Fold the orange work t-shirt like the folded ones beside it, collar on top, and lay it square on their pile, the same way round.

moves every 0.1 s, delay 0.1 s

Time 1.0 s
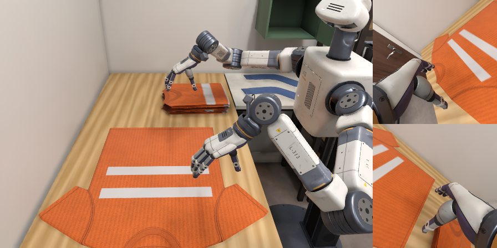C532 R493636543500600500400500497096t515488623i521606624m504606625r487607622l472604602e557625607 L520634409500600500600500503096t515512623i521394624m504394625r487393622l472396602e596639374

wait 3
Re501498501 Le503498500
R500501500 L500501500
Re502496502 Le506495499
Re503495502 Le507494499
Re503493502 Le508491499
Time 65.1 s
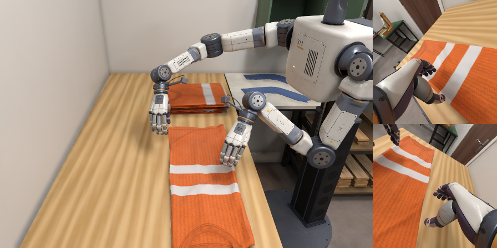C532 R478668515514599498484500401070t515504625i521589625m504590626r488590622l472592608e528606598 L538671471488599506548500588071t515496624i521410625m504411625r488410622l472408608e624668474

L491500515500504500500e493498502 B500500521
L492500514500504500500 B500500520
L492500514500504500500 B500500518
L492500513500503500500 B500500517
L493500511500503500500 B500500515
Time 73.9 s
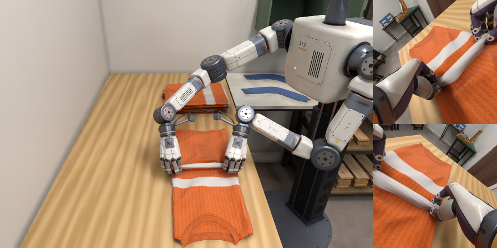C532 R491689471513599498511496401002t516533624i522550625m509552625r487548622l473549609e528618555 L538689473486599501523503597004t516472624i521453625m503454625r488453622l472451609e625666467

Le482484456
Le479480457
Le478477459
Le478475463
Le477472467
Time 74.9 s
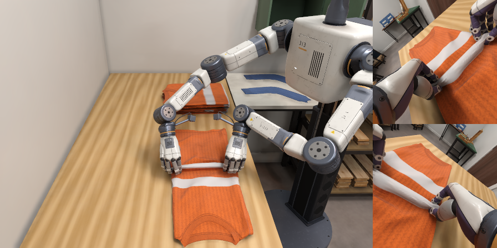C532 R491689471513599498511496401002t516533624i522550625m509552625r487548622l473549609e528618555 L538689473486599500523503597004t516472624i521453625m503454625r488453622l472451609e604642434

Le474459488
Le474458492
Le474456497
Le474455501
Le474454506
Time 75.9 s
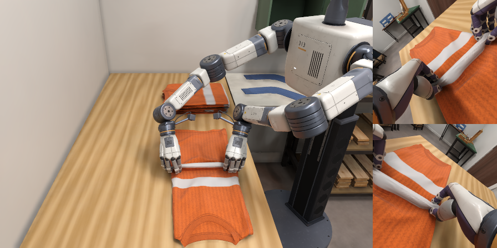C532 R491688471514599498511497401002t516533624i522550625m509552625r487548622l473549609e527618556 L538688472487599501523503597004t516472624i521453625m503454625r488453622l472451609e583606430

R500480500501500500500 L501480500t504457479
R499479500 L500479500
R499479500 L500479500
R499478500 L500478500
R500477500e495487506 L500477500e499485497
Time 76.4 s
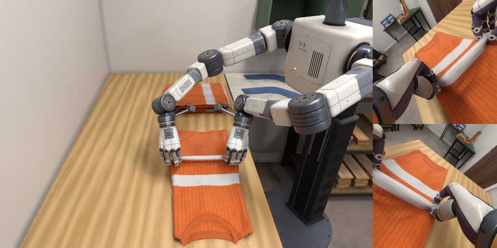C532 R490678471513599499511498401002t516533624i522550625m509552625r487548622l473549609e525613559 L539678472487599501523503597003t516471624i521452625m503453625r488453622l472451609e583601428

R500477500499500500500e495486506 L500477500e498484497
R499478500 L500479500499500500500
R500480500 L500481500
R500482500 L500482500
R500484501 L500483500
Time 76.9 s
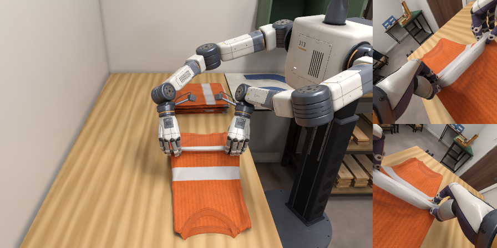C532 R490666471513599498511497401002t516533624i522550625m509552625r487548622l473549609e522607562 L538667472486599500523503597003t516471624i521452625m503453625r488453622l472451609e583594427

R499485500 L500485500
R499487500 L500488501
L500494500
R500498500
hold
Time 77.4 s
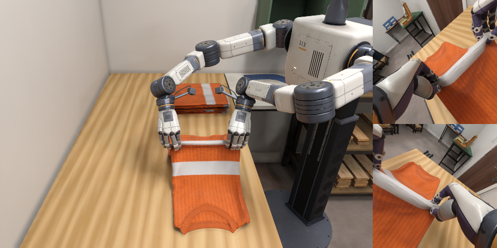C532 R490661471513599498511497401002t516533624i522550625m509552625r487548622l473549609e521604564 L538661472487599500523504597003t516471624i521452625m503453625r488453622l472451609e583591426

hold
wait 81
R500497500 L500497500
R500492500e499490500 L500492500e499489501
R500484500e500483500 L500484500e499482501
R500478500e500477499 L500478501e499477501
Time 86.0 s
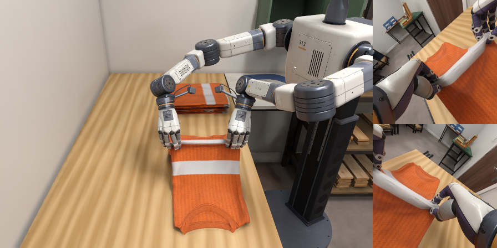C532 R490659471514599498511497401002t516534624i522550625m509552625r487548622l473549609e521603564 L538659472487599500523503597003t516471624i521452625m503453625r488453622l472451609e583590426

R501474501e500475500 L501474501e500476500
R500471500e499474500 L501471500e500474499
R500474500e500476500 L500474499e500476499
R500477500e500477500 L500477500e500477500
R500478500e500477500 L500478500e500478500
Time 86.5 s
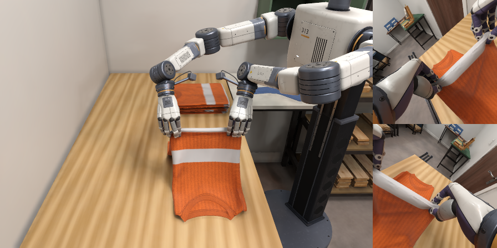C532 R490646471513599498511497401002t516534624i522550625m509552625r487548622l473549609e521591564 L538646472487599500523504597003t516471624i521452625m503453625r488453622l472451609e583577426

R500478500e500478499 L500478500e500478500
R500478500e500479499 L500478500e500478500
R500478500e500479499 L500478500e500478500
R500479500e500479499 L500479500e500479500
R500479500e500478500 L500478500e500479500
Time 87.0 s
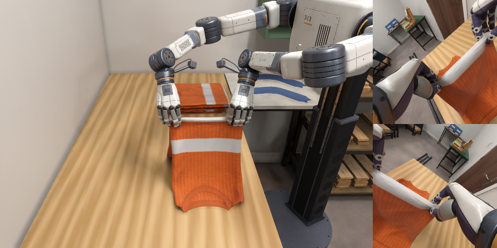C532 R490634471513599498511497401002t516534624i522550625m509552625r487548622l473549609e521579564 L538634472487599500523503597003t516471624i521452625m503453625r488453622l472451609e583566426

R500479500e500479500 L500479500e500479500
R500479500e500479500 L501479500e500479500
R500482501e501480499 L501482500e500481500
R500486500e501482498 L500486500e499483501
R500493500
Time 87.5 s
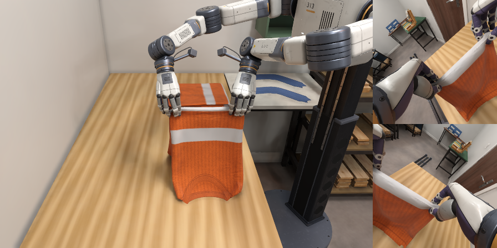C532 R490624471514599498511497401002t516534624i522550625m509552625r487548622l473549609e521569564 L538624472487599500523503597003t516471624i521452625m503453625r488453622l472451609e583555426

hold
hold
L500498500
hold
hold
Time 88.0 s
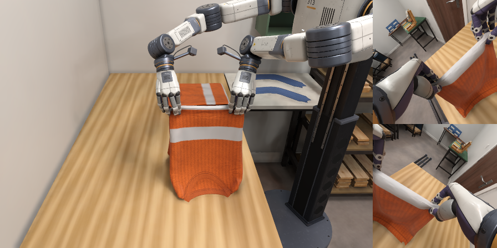C532 R490624471514599498511497401002t516534624i522550625m509552625r487548622l473549609e521566564 L538623472487599500523503597003t516471624i521452625m503453625r488453622l472451609e583553426

hold
hold
L500500500
hold
R500498500 L500498500
R500494500 L501493500
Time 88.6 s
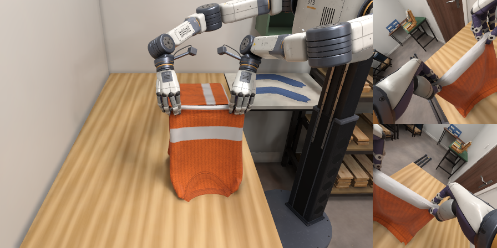C532 R490624471514599498511497401002t516534624i522550625m509552625r487548622l473549609e521566564 L538623472487599500523503597003t516471624i521452625m503453625r488453622l472451609e583553426

R500489500 L501487500
R500485500 L501484500
R501484500 L500483501
R500484501499499499500 L501483500e499488500
R500483501 L500481500499500500500e499479502
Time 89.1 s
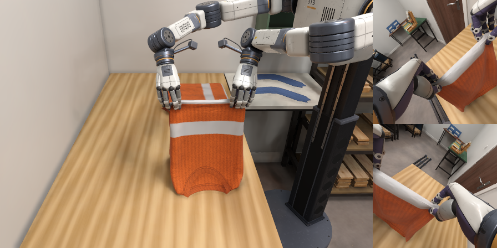C532 R490617471514599498512496401002t516534624i522550625m509552625r487548622l473549609e520563565 L539616472487599500523504597003t516471624i521452625m503453625r488453622l472451609e583549425

R500482500 L500480500e499473503
R500481500 L500480501e500477502
R500480500 L500479500e501474503
R500481500 L501480500e501473505
R501482500499500500500 L501480500
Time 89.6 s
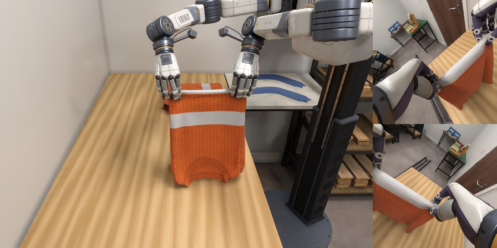C532 R490608471514599497512496401002t516534624i522550625m509552625r487548622l473549609e520560565 L538607472486599499523505597003t516471624i521452625m503453625r488453622l472451609e583539426

R500480500 L500479500499500499500
R500481501499501500500 L498479500499502499500e503480503
R499480501499502500500 L496478499498504500500e505470505
R496480502499503500500 L494478498498505500500e506474503
R494478503499504500500 L490477498498505500500e506482500
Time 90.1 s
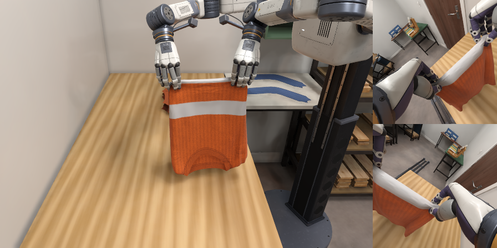C532 R490599471514599495510494401002t516534624i522550626m509552626r487548622l473549609e519556567 L537596472487599497527507596003t516471624i521452625m503453625r488453622l472451609e585527428

R491479504498504500500 L487478496499505500500e505488500
R489480505498505500500 L484481495498505500500
R486482506498505500500 L483485495498505501500
R485484507498505500500 L483489496498506501500
R485488508498505500500e499492505 L483492496498507501500
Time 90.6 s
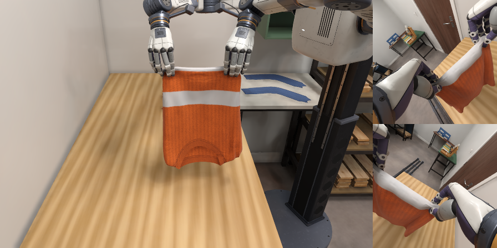C532 R485589473513599491502491400002t515534624i522550626m509552626r487548622l473549609e519551570 L530587470486599495535510593003t517471624i521452625m503453625r488453622l472451609e587520428

R485491508498506500500 L482494496498508501500
R485494507498507500500 L480496496498508501500
R484497508498507501500 L479497496498508501500
R482497508498507501500 L477497496498507501500e498506500
R481497508498508501500 L476497496498508501500
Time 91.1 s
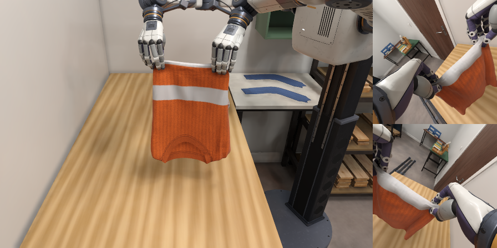C532 R476585478511598485489487401002t515534624i522550626m509552626r487548622l473549609e518549574 L519584468484598493548514587003t517471624i521452625m503453625r488453622l472451609e587520428

R481496508498508500500 L476498496498508501500
R480496509498508501500 L476498495497508501500
R480497509498508501500 L476498495497508501500
R480498509498508501500 L476498496498508501500
R480499509498507501500 L476498496498508501500
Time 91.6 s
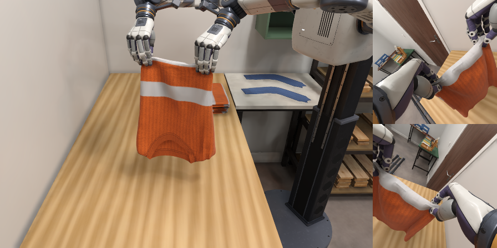C532 R466584481508598481477483404002t515534624i522550626m509553626r487548622l473549609e518549576 L508583465482598491558518579003t518470624i521451625m503453625r488453622l472451609e585522429

R480499509498507501500t506543477 L476499496498507501500t503458479
R481499508498507501500 L477500496498507501500e496502505
R482499508498508501500 L478500497498507501500
R482500508498508501500e500498503 L478499497498507502500
R483500508498508501500e500498503 L479500497499507502500
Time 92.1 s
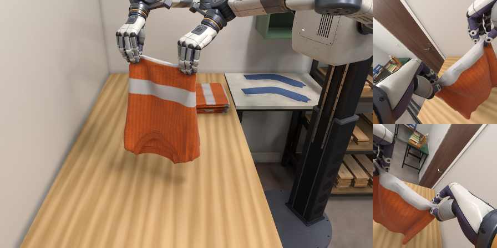C532 R455583486503597476464479409002t514534624i522550626m509553626r487549622l473549609e518549577 L494583464479597490569522569003t518470624i521451625m503453625r488453622l472451609e583524432

R484499508498507501500e500499503 L480500497499507501500
R484500507498507501500e500499502 L480500497499507501500
R484500507498507501500 L480500498499506502500
R485499507498507502500 L481500498499506502500
R486500507499507502500 L482499498498506501500
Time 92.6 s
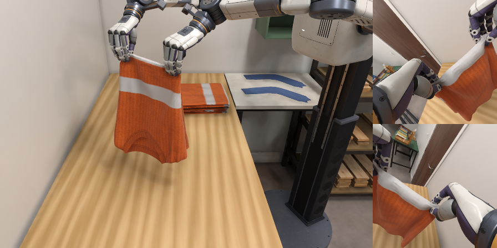C532 R448583489499596473454476415002t514534624i522550626m509553626r487549622l473549609e518549578 L485583462477597491575524562003t518470624i521451625m503453625r488453622l472451609e581527433

R486500507499507501500 L482499497498506501500
R486499506498506501500 L483500498499506501500
R487499505498506501500 L484500498499505501500
R488500505499506501500 L484499498499505501500e496502506
R489500505499506501500 L485499498499505502500
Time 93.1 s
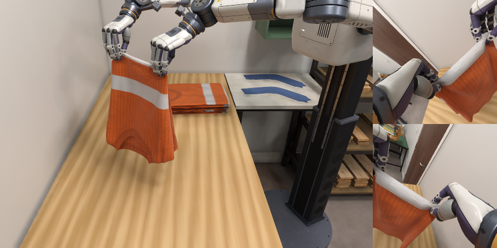C532 R440583492493595471444472422002t514535624i522550625m509553626r487549622l473549609e518549578 L475583461474596491581527553003t519470624i521451625m503453625r488453622l472451609e579530436

R489500505499505501500 L486500498499505502500
R490500505499505501500 L487500498499504501500
R490500504499504501500 L487500498499504501500
R491500505499504501500 L488500499499504501500
R492500504499504501500 L489500499499504501500
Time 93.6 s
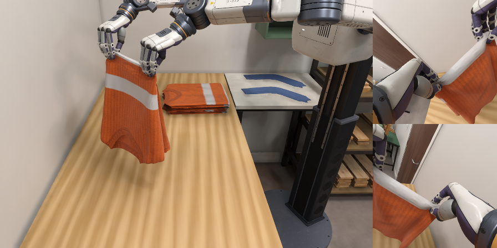C532 R435583495490595470439470426002t513535624i522550625m509553626r487549622l473549609e518549577 L469583460472596491584529546003t519470624i521451625m503453625r488453622l472451609e577532438

R493499504499504501500 L490499499
L495499499500501500500
R498500501 L499500500500501500500
hold
hold
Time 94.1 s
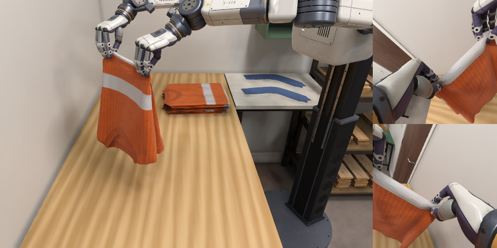C532 R432583496488594469436469429002t513535624i522550625m509553626r487549622l473549609e518549577 L465583460471595492585530543003t519470624i522451625m503453625r488453622l472451609e576534440

hold
L500499500
hold
hold
hold
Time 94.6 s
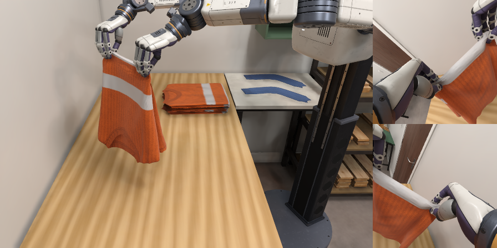C532 R433583496488594469436469429002t513535624i522550625m509554626r487549622l473549609e518550577 L465583460471595492585530543003t519470624i522451625m503453625r488453622l472451609e576534440

hold
hold
hold
hold
hold
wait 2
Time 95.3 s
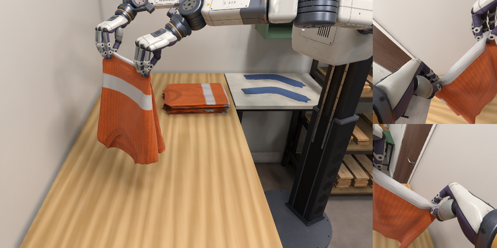C532 R433583496488594469436469429002t513535624i522550625m509554626r487549622l473549609e518550577 L465583460471595492585530543003t519470624i522451625m503453625r488453622l472451609e576534440

hold
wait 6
Re500508498
Re501514498
Re500515496
Re501516495
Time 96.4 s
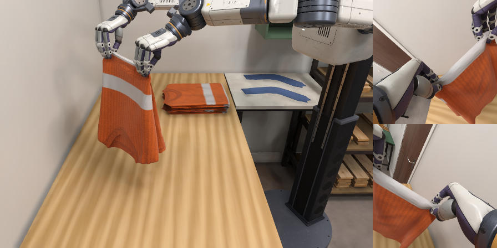C532 R433583496488594469436469429002t513535624i522550625m509554626r487549622l473549609e518552576 L465583460471595492585530543003t519470624i522451625m503453625r488453622l472451609e576534440

Re501516493
R501499500e502517493
Re502514493
Re502514491
Re502513489
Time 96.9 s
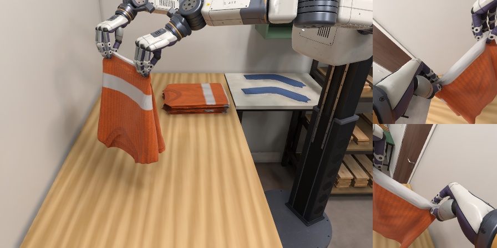C532 R433583496488594469436469429002t513535624i522550625m509554626r487549622l473549609e519560573 L465583460471595492585530543003t519470624i522451625m503453625r488453622l472451609e576534440

Re503514487
Re503512487
R500500500e503511486
Re504510485
Re505510484
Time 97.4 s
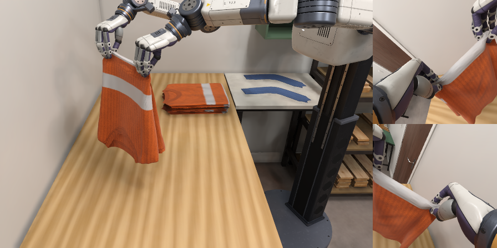C532 R433583496488594469436469429002t513535624i522550625m509554626r487549622l473549609e521568566 L465583460471595492585530543003t519470624i522451625m503453625r488453622l472451609e576534440

Re505508483
R500500500501500500500e504505485
hold
hold
hold
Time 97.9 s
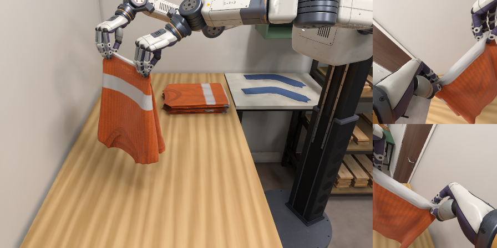C532 R433583495488595470436469429002t513535624i522550625m509554626r487549622l473549609e523570560 L465583460471595492585530543003t519470624i522451625m503453625r488453622l472451609e576534440

hold
hold
B500500498
B500500491
B500500479
B500500466
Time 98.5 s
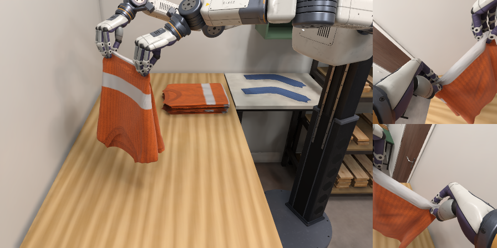C532 R432583498487595470435469430002t513535624i522550625m509554626r487549622l473549609e523570561 L464583462471595492586530542003t519470624i522451625m503453625r488453622l472451609e575534441

B500500453
Li496525486 B500500443
B500500433
B500500427
B500500421
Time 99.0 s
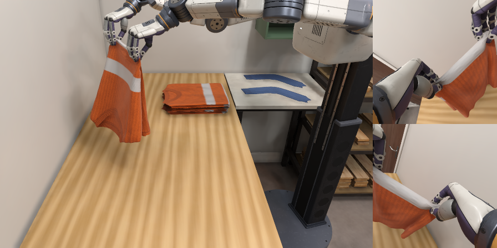C532 R429583539482595473423469444002t513535624i522549625m509554627r487549622l473549609e529570582 L454583498470595498592530525002t520469624i522450625m503453625r488453622l472451609e560534454

B500500418
B500500419
B500500421
B500500424
B500500430
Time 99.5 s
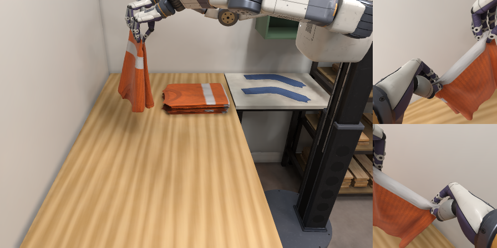C532 R440583600475594479411469468002t512535624i522549625m510554627r487549622l473549609e548570612 L452583553471595506595530498002t521469624i522450626m503454625r488453622l472451609e541534480

B500500438
B500500448
B500500460
B500500472
B500500485
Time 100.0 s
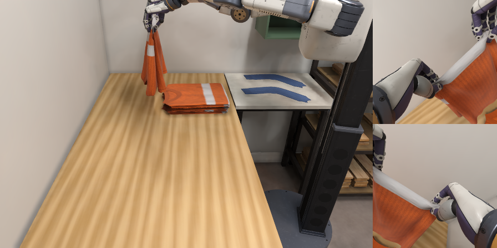C532 R457583639471594484406469486002t511535624i522549625m510554627r487550623l473549609e568570631 L460583591472595512593530479002t521469624i522450626m503454625r488453622l472451609e532534505

Lt500460479
hold
hold
hold
hold
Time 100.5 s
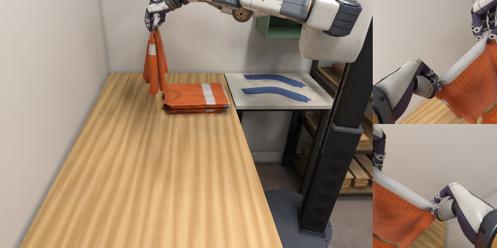C532 R457583640471595485406469487002t511535624i522549625m510554627r487550623l473549609e568570632 L460583591472595512593530479002t521469624i522450626m503454625r488453622l472451609e532534505

hold
hold
hold
hold
hold
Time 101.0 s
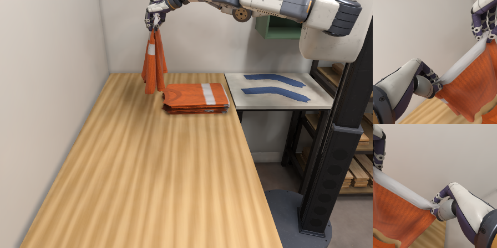C532 R458583640471595485406469487002t511535624i522549625m510554627r487550623l473549609e568570632 L460583592472595512593530479002t521469624i522450626m503454625r488453622l472451609e532534505

hold
hold
R500500500
hold
hold
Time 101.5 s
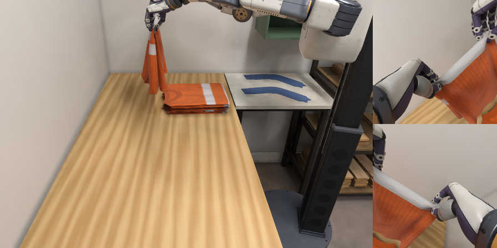C532 R458583640471595485406469487002t511535624i522549625m510554627r487550623l473549609e568570632 L460583592472595512593530478002t521469624i522450626m503454625r488453622l472451609e532534505

hold
hold
hold
hold
hold
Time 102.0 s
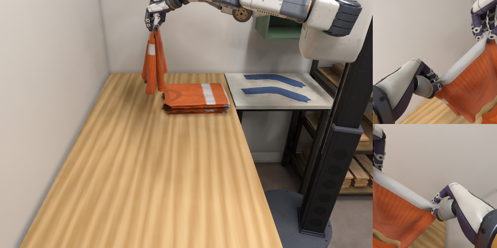C532 R458583640471595485406469487002t511535624i522549625m510554627r487550623l473549609e568570632 L460583592472595512593530478002t521469624i522450626m503454625r488453622l472451609e532534505

hold
hold
hold
hold
hold
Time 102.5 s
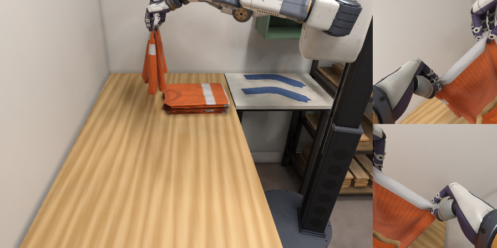C532 R458583640471595485406469487002t511535624i522549625m510554627r487550623l473549609e568570632 L460583592472595512593530478002t521469624i522450626m503454625r488453622l472451609e532534505

hold
hold
hold
hold
hold
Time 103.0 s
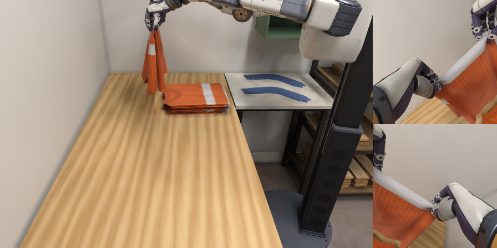C532 R458583640471595485406469487002t511535624i522549625m510554627r487550623l473549609e568570632 L460583592472595512593530478002t521469624i522450626m503454625r488453622l472451609e532534505

hold
hold
R501504501 L500504500
R501508501 L500508501500500501500
R500512502500499501500 L501512502
R500513502 L501513502500499501500
